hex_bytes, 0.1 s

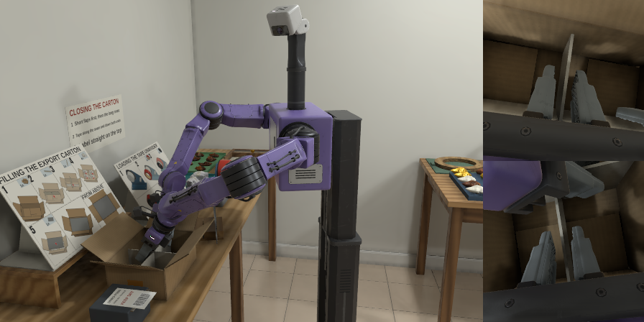R -274 625 1299, -11 84 -52, -97 1 22, 23. L -329 637 1232, -56 82 13, 22 -1 98, 23. Base. Camera 705, -1 26 96, 100 2 0

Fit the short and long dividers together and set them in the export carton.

800800800800800800C0E800800800800800800C0E800800800
